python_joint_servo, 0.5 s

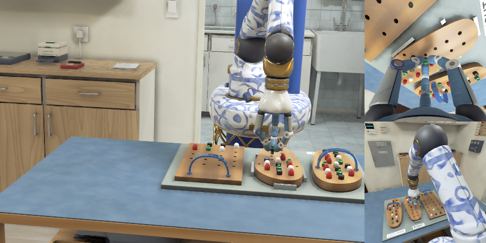R joints -20 35 -14 102 12 43 -115, 525 73 872, 1 0 -100, -41 91 0, 9, tips 0 -12 146, 12 7 146, -11 6 146. Torso joints 517. Base. Camera 1938 19 1269, -96 -13 -24, -14 99 3
arm.servo_j([-0.342, 0.614, -0.244, 1.787, 0.207, 0.757, -2.003])
arm.gripper.move(0.009)
arm.move_thumb(0.000, -0.012, 0.146)
arm.move_index(0.012, 0.007, 0.146)
arm.move_middle(-0.011, 0.006, 0.146)
torso.move(0.517)
base.move(0.000, 0.000, 0.000)

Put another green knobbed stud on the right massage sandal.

arm.servo_j([-0.336, 0.636, -0.235, 1.791, 0.212, 0.730, -2.007])
arm.gripper.move(0.000)
arm.move_thumb(0.000, -0.006, 0.143)
arm.move_index(0.004, 0.002, 0.142)
arm.move_middle(-0.004, 0.002, 0.142)
